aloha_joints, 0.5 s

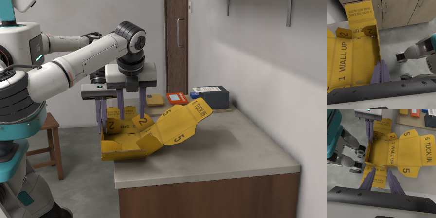R joints 84 66 -68 105 -67 89 -49, 430 -238 1009, 0 46 -89, 100 0 0, 45. L joints 84 35 -94 124 -99 57 0, 334 -26 884, 0 -50 -87, -100 0 0, 3. Torso joints 336. Base. Camera 387 -1226 1337, 13 94 -31, 99 -14 -2
[1.459, 0.607, -1.642, 2.170, -1.724, 0.992, 0.000, 0.02, 1.467, 1.160, -1.189, 1.826, -1.166, 1.550, -0.856, 0.35, 0.336, 0.000, 0.000, 0.000]

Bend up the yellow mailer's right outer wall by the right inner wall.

[1.448, 0.566, -1.606, 1.921, -1.574, 1.006, -0.250, 0.00, 1.582, 0.706, -1.298, 1.367, -1.424, 1.688, -0.875, 0.47, 0.338, 0.000, 0.000, 0.000]
